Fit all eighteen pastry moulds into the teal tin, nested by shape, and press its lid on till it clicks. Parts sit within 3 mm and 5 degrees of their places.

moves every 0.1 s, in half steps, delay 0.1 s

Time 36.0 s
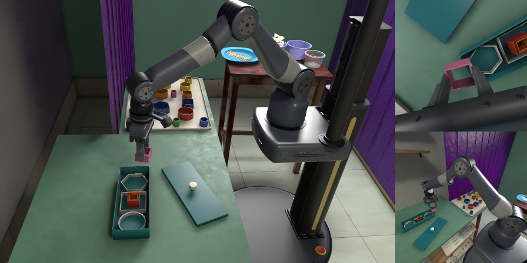C535 R468670458500600500490500401041e533573496

R491508394500480500500
R492516406498482502500
R494520426498486502500
R496516450498490500500
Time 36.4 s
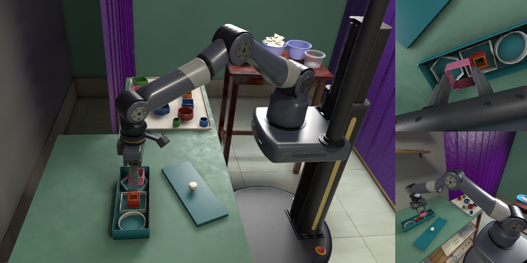C535 R466672435500600501506501400041e531587483

R498512472498494500500
R501506488
hold
hold
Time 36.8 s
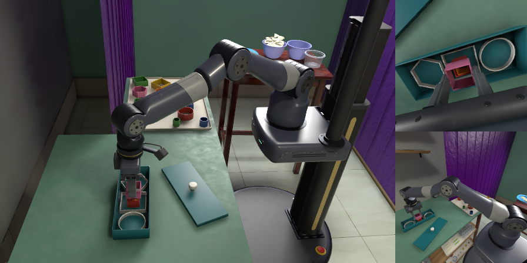C535 R466675427500600500511500401041e529595479

hold
hold
R500498502
R500502502
R500506504
